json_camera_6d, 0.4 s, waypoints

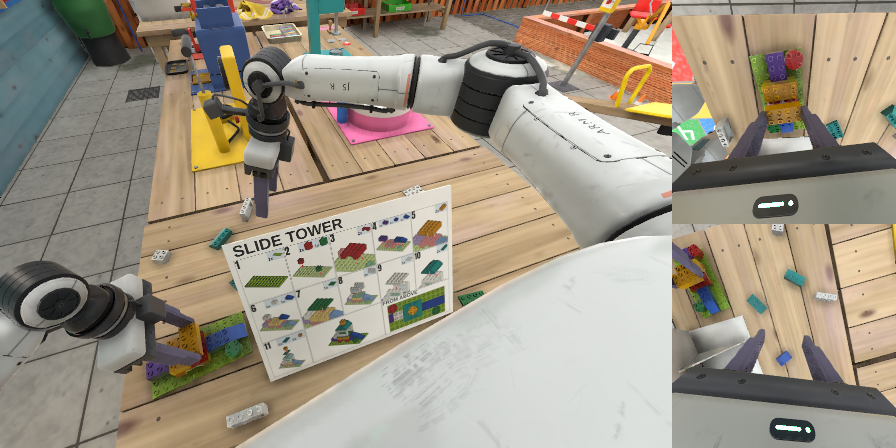R -150 -56 589, -21 61 76, 8 -77 64, 70. L -281 220 515, 18 55 81, -45 -69 57, 63. Base. Head -29 50. Camera 612, 0 -64 -77
{"right": {"position": [-0.150, -0.056, 0.589], "rotation": [-0.975, -0.197, -0.107, 0.084, -0.765, 0.638], "gripper": 0.070}, "left": {"position": [-0.281, 0.220, 0.515], "rotation": [-0.877, 0.465, -0.121, -0.445, -0.693, 0.567], "gripper": 0.063}, "base": [0.000, 0.000, 0.000], "head": [-0.502, 0.876]}

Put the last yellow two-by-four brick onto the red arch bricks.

{"right": {"position": [-0.150, -0.056, 0.589], "rotation": [-0.974, -0.197, -0.108, 0.084, -0.765, 0.638], "gripper": 0.070}, "left": {"position": [-0.282, 0.234, 0.529], "rotation": [-0.876, 0.466, -0.123, -0.448, -0.693, 0.566], "gripper": 0.053}, "base": [0.000, 0.000, 0.000], "head": [-0.502, 0.876]}
